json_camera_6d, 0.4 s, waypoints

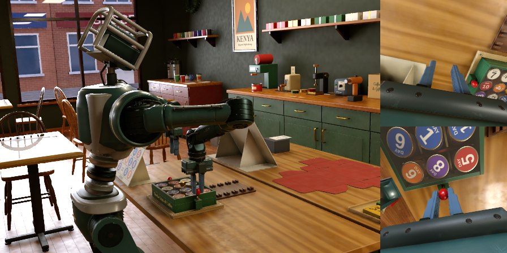R 29 241 1630, 2 98 19, 90 -10 43, 19. L -74 119 2017, 4 98 17, 43 14 -89, 34. Base. Camera 621, -4 -98 -18
{"right": {"position": [0.029, 0.241, 1.630], "rotation": [-0.440, -0.157, 0.884, 0.898, -0.103, 0.428], "gripper": 0.019}, "left": {"position": [-0.074, 0.119, 2.017], "rotation": [0.902, -0.105, 0.419, 0.431, 0.140, -0.891], "gripper": 0.034}, "base": [0.000, 0.000, 0.000]}

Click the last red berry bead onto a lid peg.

{"right": {"position": [0.027, 0.246, 1.635], "rotation": [-0.439, -0.157, 0.884, 0.898, -0.103, 0.428], "gripper": 0.000}, "left": {"position": [-0.074, 0.119, 2.017], "rotation": [0.902, -0.105, 0.419, 0.431, 0.139, -0.892], "gripper": 0.034}, "base": [0.000, 0.000, 0.000]}
